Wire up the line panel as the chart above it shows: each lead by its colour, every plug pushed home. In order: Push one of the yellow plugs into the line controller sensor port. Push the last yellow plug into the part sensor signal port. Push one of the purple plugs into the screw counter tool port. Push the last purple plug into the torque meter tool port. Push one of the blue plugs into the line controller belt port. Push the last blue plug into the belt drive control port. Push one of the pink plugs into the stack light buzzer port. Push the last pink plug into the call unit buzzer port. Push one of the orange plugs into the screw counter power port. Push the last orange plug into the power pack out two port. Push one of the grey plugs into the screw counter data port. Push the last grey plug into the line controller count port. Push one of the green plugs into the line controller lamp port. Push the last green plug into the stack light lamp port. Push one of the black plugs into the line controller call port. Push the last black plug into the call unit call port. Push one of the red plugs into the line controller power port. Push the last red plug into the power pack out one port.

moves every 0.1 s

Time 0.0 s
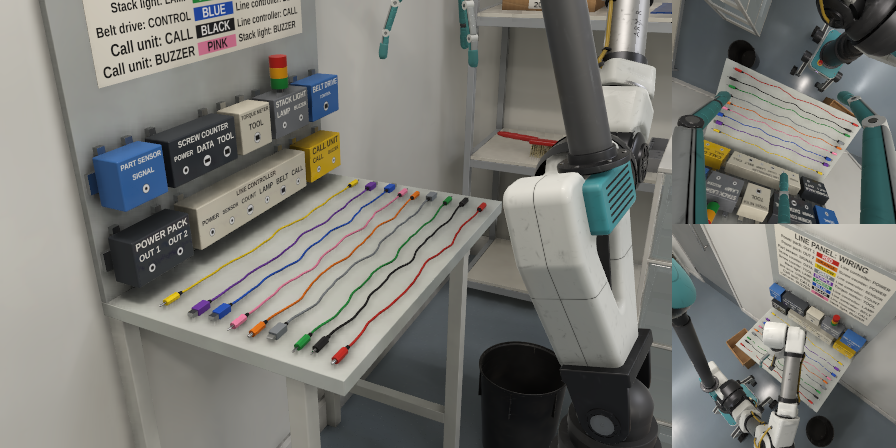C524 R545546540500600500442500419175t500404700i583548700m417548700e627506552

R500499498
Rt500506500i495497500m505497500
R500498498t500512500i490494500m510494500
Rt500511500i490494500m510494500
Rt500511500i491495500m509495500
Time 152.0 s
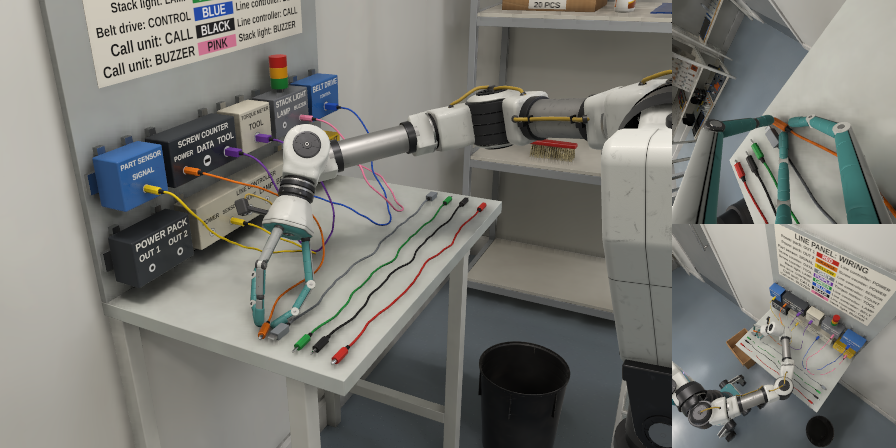C524 R469637476476576439527565571023t500476699i513507699m488507699e572577545

hold
Ri486494495m515494494
Ri490500497m512500496
Rm512502496
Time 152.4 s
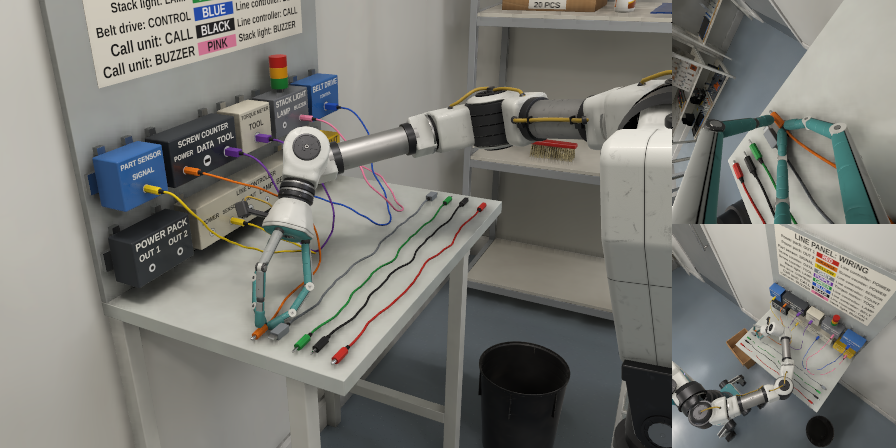C524 R469638476477576439527565571013t500476699i507503696m493501697e572578545

Rm511501497
hold
hold
hold
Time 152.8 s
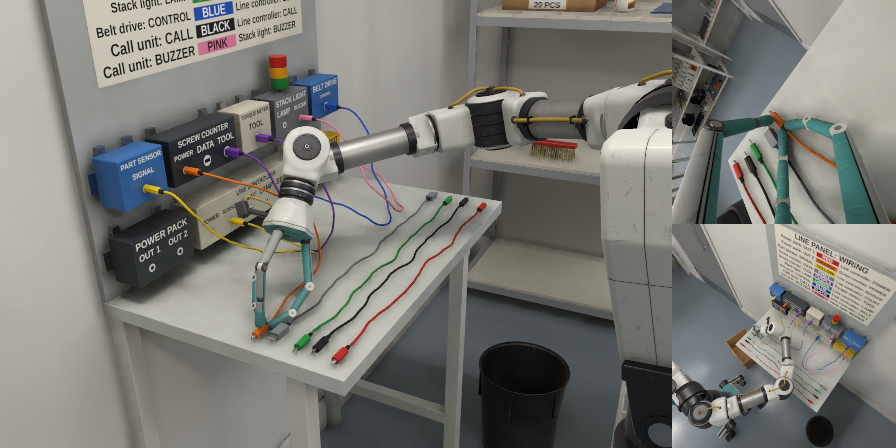C524 R469638476477576439527565571014t500476699i507503697m493502697e572578545

hold
hold
R500493499
R501485500
R504475502502503500500
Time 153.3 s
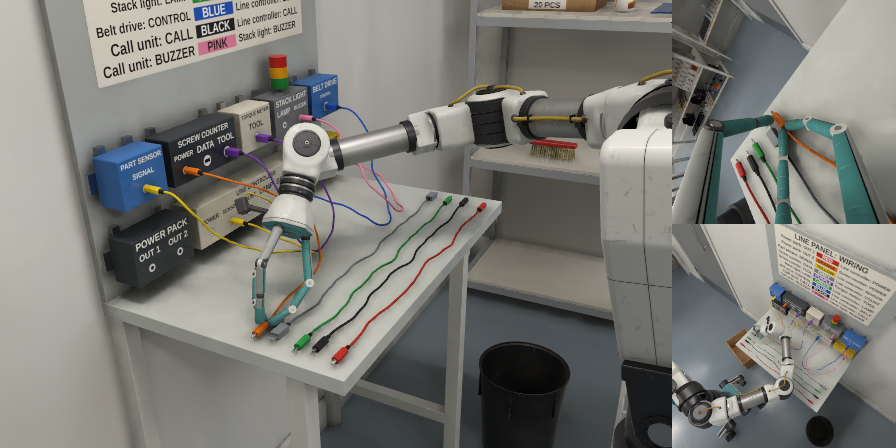C524 R469636476477576439528565571014t500476699i507504697m493503697e572577545

R508468504503506499500
R514464507504511498500
R518465509504516497500
R518471508503520498500
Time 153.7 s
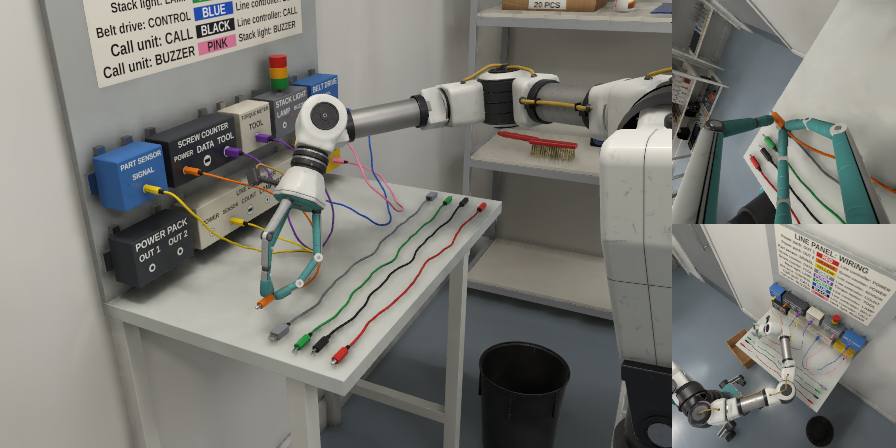C524 R473626479471579445536562570014t500476699i507504697m493503697e577569549

R516478504502523499500
R514485500500524499500
R512489497499525500500m511498496e523478508
R511492497499525500500i491497496m512497495
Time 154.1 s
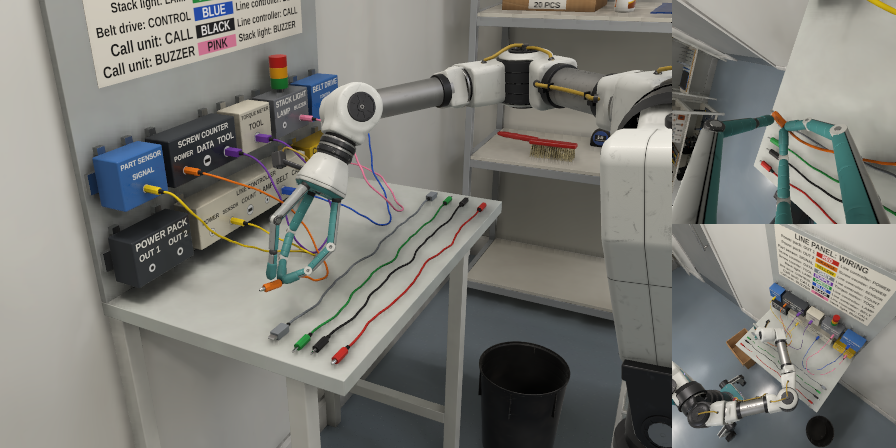C524 R477620481457580457557561556012t500476699i506505697m495502697e586561553

R510493496499524501500m513497494
R509494497499524501500m512498495
R508494498499525501500m511499496
R507495499500525501500
